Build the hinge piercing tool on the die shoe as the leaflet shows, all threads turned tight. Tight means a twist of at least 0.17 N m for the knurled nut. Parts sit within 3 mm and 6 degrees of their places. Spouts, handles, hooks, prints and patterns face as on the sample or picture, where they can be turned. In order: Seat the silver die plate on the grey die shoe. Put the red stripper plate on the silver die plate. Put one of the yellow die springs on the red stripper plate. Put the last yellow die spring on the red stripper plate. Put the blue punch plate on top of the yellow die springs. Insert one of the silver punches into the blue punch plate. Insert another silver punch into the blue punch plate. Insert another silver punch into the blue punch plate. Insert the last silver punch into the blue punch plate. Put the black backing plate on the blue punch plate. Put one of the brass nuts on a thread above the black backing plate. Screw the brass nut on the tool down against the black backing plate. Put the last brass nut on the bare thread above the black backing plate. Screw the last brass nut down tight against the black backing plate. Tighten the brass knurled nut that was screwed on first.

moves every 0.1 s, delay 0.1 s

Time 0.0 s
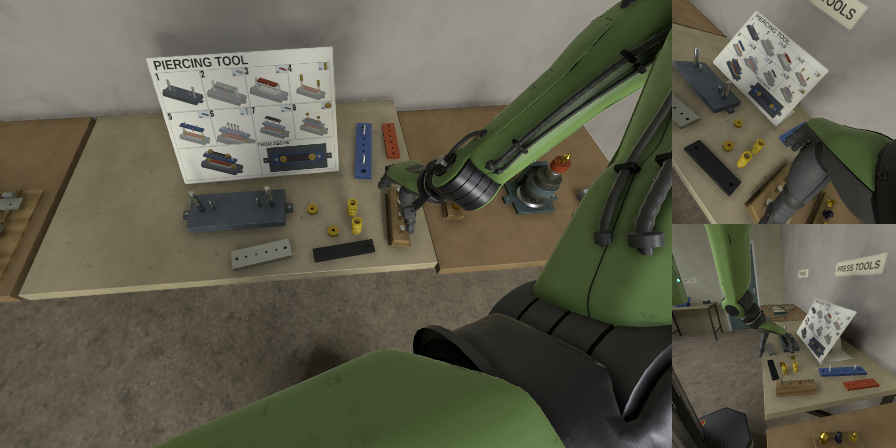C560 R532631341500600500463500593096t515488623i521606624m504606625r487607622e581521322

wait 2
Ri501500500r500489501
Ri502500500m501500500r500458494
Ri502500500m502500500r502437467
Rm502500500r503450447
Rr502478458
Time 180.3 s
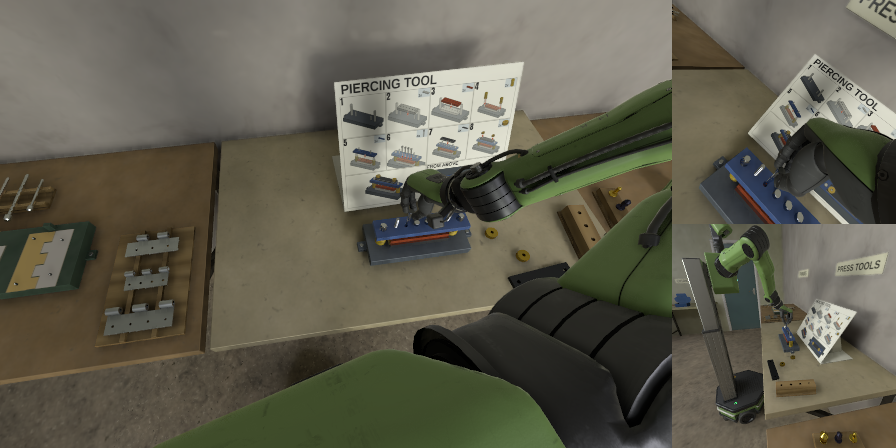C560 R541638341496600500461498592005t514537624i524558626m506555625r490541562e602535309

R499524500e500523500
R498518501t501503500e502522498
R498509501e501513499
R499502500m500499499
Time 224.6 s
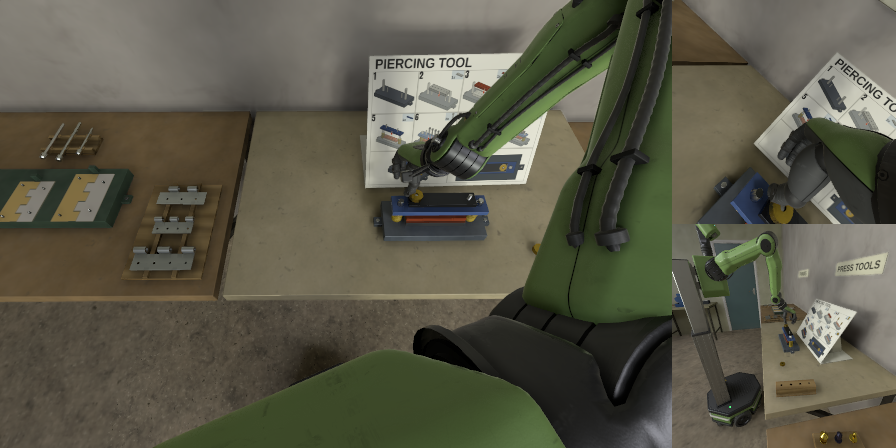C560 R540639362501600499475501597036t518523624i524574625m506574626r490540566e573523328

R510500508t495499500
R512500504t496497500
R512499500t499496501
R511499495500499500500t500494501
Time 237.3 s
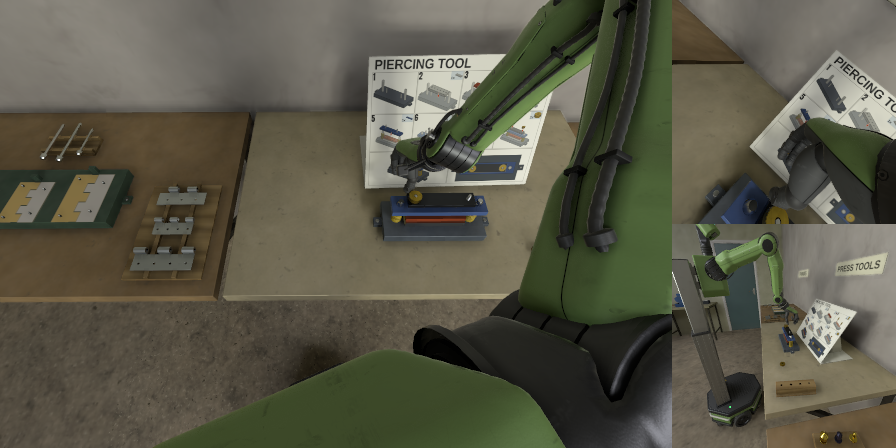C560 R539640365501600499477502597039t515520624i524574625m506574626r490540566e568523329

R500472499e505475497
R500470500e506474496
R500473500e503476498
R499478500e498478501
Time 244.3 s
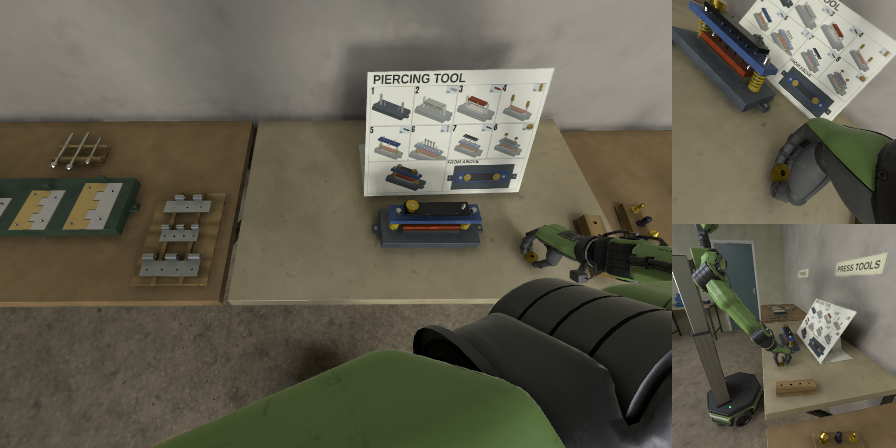C560 R623676333500600500473500596022t515526624i524563625m507563625r490540562e619570268

Rr500501498
R500497500
R500490500i499497500m500495498r500501498e500490500
R500481500e500481501
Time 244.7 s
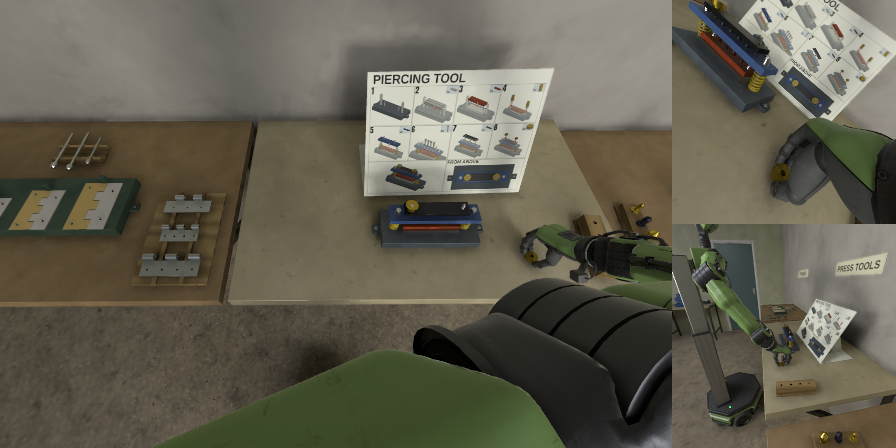C560 R623676333500600500473500596021t516527625i524563625m506563626r490541559e619570268

R499474499e500474503
R499471499t499508498i500497499r500501499e500472504
R499472499e500473504
R499476499t500509498r500501499e500477500
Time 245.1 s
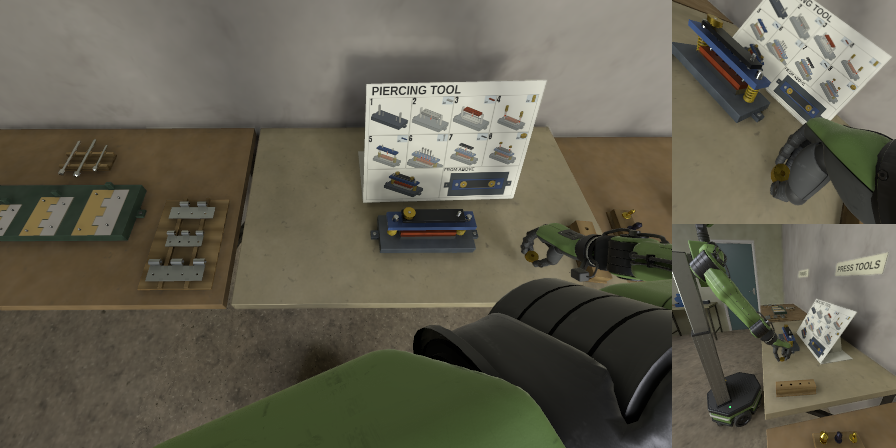C560 R623675334500600499473501596021t515526625i523562625m506563625r490542558e619569269

R499483499e500484496
Rr500500499
hold
hold
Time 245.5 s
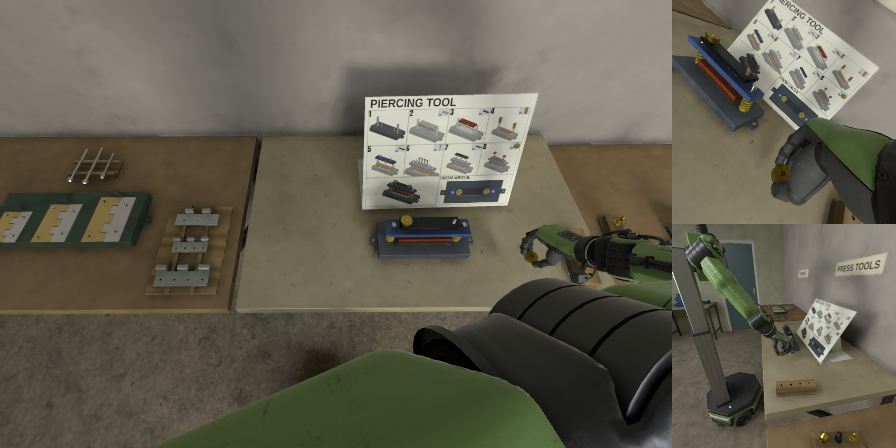C560 R623676333500600500473500596021t515527624i524562625m506563625r490543556e619570268

hold
hold
R497498501499502500500
R494497503497505499500
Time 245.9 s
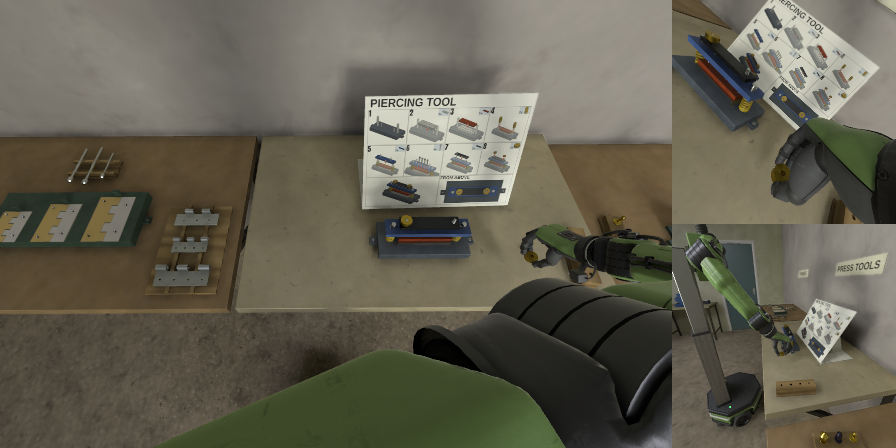C560 R623676333500600500473500596021t515527624i524562625m506563625r490543556e619570268

R489496506497509499500
R485496510497512499500
R481495512498515498500
R479493514500517497500
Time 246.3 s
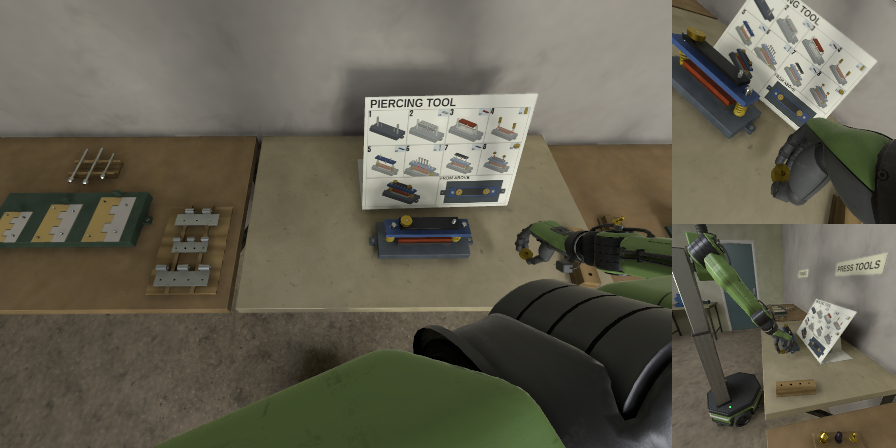C560 R619675336501600496485504599021t515527624i524562625m506563625r490543556e619567272

R477491513503517497500
R477491511505517498500
R479490508506517498500
R480490506506517499500
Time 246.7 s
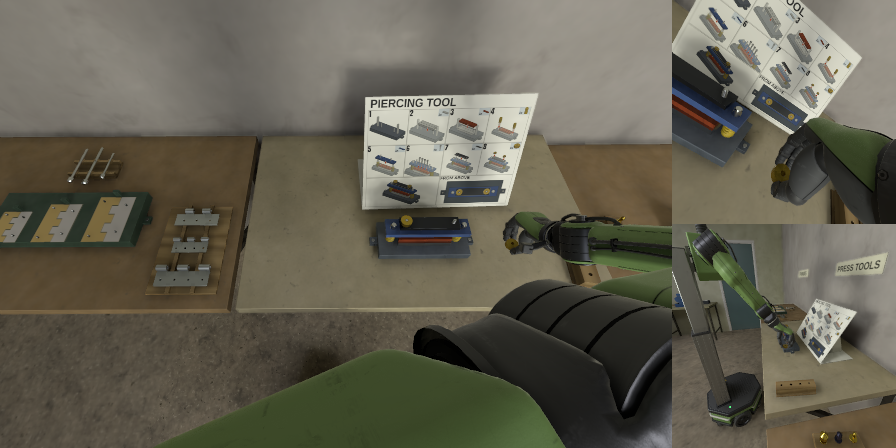C560 R610672341504600498510501600021t515527624i524562625m506563625r490543556e619565275

R481490504507517499500
R482491503507517499500
R482491502507517499500
R483492502506517500500
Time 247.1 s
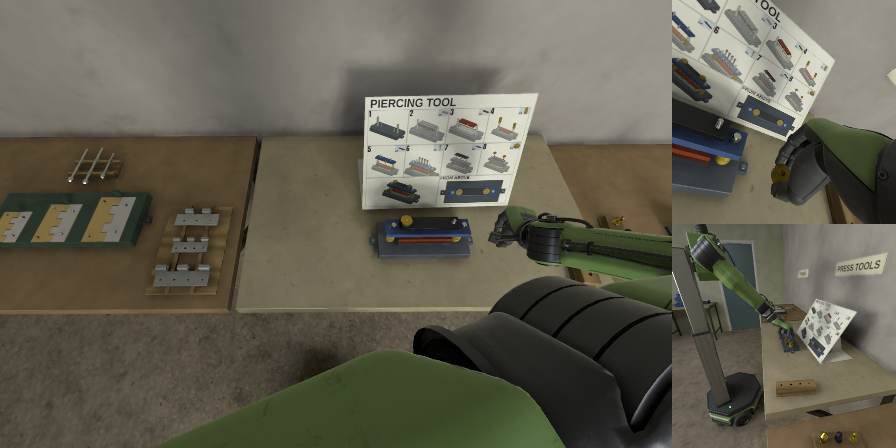C560 R602668343506600507534492594021t515527624i524562625m506563625r490543556e619570271

R485492503505518500500
R485492504504518500500
R485492506503518500500
R485492507502518501500
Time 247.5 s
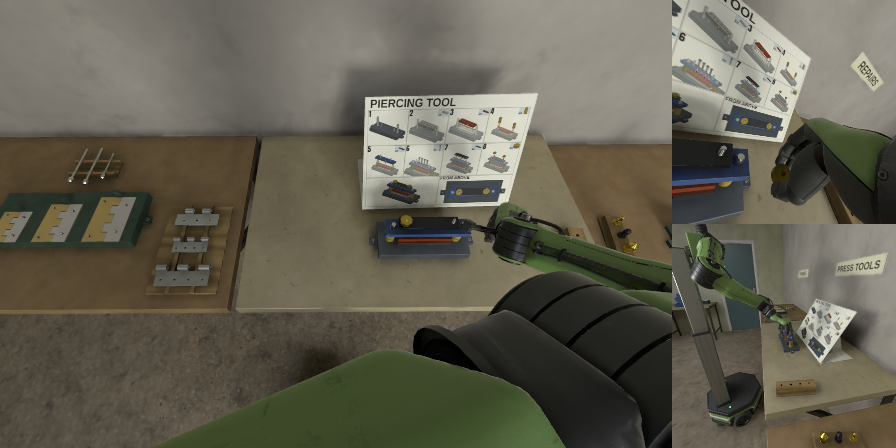C560 R595664345508599513557485581021t515527624i524562625m506563625r490543556e614585265

R485491508501518501500m500494498
R485491508500518502500
R484491509498518502500
R483491510497518503500
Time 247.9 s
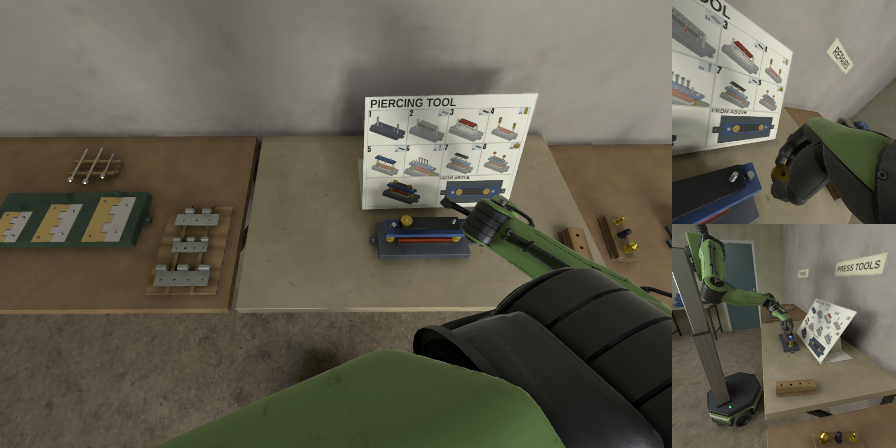C560 R588661348510599512577485562021t515527624i524562625m506563625r490543556e604600265

R481490511496517504500
R481489511496516505500
R482493511497514505500
R484499509497510505500
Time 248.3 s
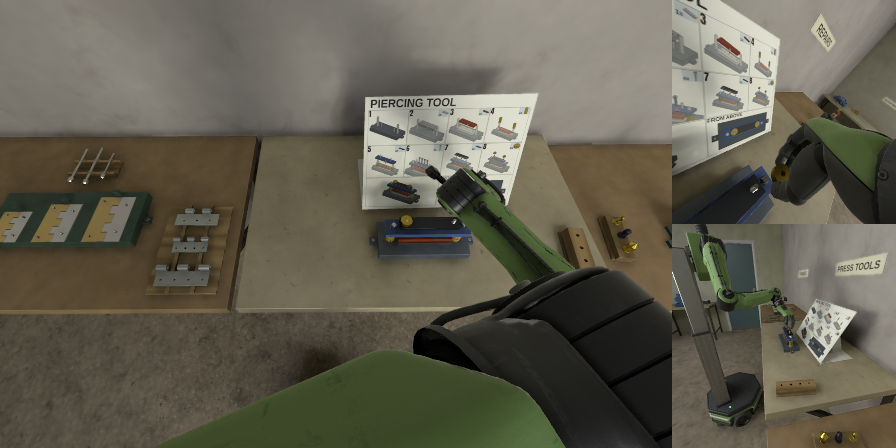C560 R581657352506600504591493541021t515527624i524562625m506563625r490543556e591612274

R490505505498507504500
R497507501498504502500
R500505500
R500502500
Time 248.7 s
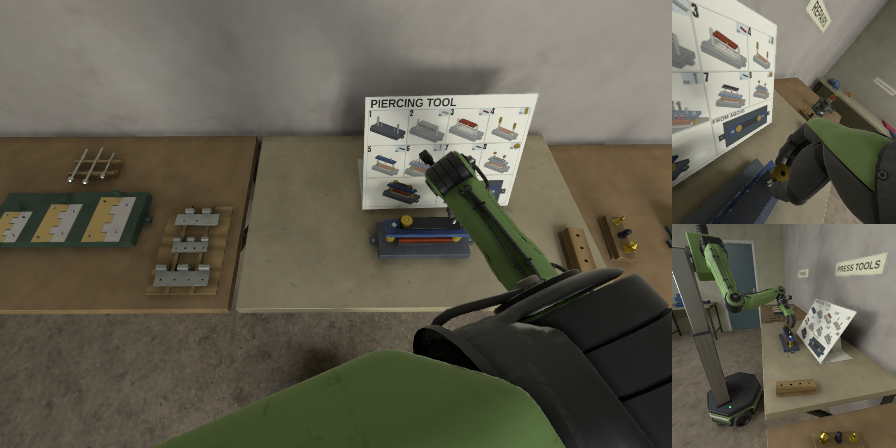C560 R576658354500600500595500531021t515527624i524562625m506563625r490543556e584616279

hold
hold
R500500500
R500504500e501506500
R500512500e500513500
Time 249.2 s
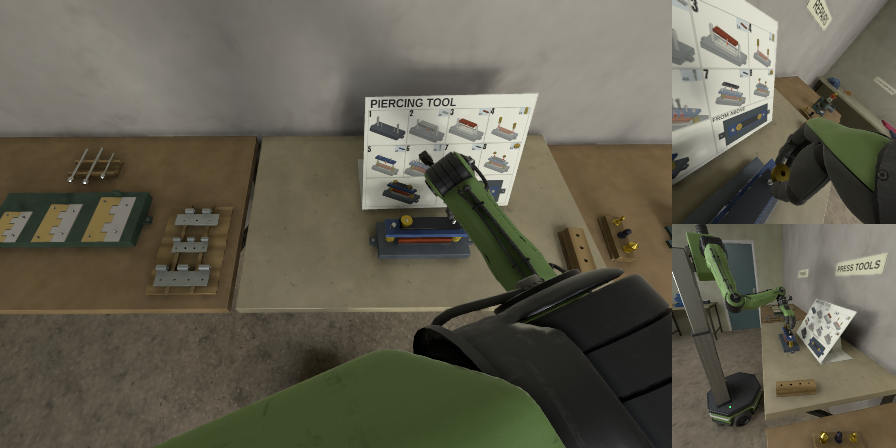C560 R576659354500600500595500531021t515527624i524562625m506563625r490543556e583616279

R499517500e500518500
R499516500e500517500
R499509500e500510500
hold
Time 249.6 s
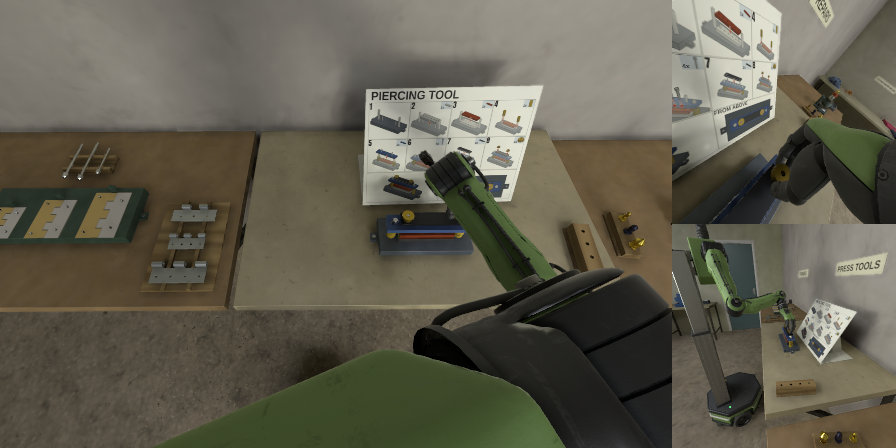C560 R576658354500600500595500531021t515527624i524562625m506563625r490543556e583616279

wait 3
Rt500505499i499499500m500496498
R499500500t500501500i500499500m500499500
Rt500499500i500501500m500501500
R500500500t500497500i500502500m500502500
Rt500496500i500504500m500503500
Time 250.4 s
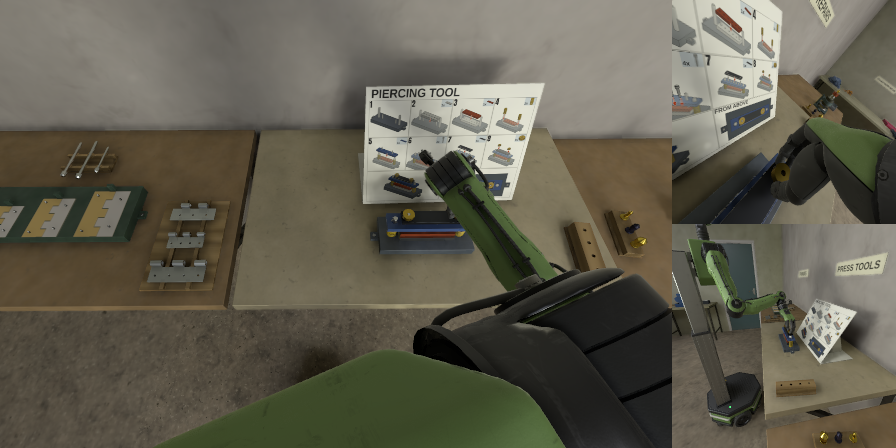C560 R576658354500600500595500531022t515526625i524563625m506564626r490543556e583616279

Rt500495500i500506500m500506500r500500501
Rt500495500i500509500m500509500r500498505
Rm500507500r500497506
Rr500498506
